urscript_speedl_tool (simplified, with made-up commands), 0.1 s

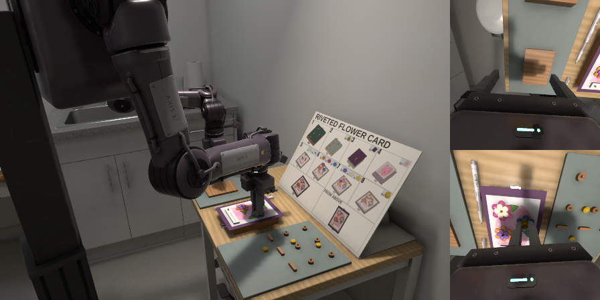R 68 516 799, 1 100 0, 49 0 -87, 13. L -57 480 1034, 0 100 0, 33 0 -94, 110. Base. Camera 567, -2 37 93, 100 6 0

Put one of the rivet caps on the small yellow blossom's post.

right: speedl(in_tool([-0.012, 0.006, 0.027, 0.00, 0.00, 0.00]), a=5)
right: rq_move(236)
left: speedl(in_tool([-0.004, 0.001, -0.002, 0.00, 0.00, 0.00]), a=5)
left: rq_move(0)
set_base([0.000, 0.000, 0.00])
